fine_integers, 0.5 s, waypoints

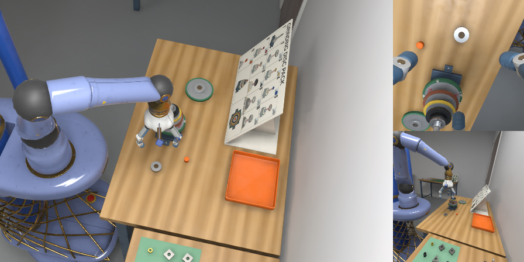R 402 94 187, 0 0 -100, -96 27 0, 103, tips 0 -60 147, 52 30 147, -51 30 147. Base. Camera 559 -595 1402, -3 52 -86, 98 19 8
40155,9428,18698,18944,-25057,-61,10329,0,-5980,14677,5152,2989,14660,-5150,2996,14660,0,0,0

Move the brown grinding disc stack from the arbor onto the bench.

40417,13334,20121,10747,-29457,2,10366,0,-5920,14671,5105,2956,14640,-5143,2989,14653,-1,-1,0
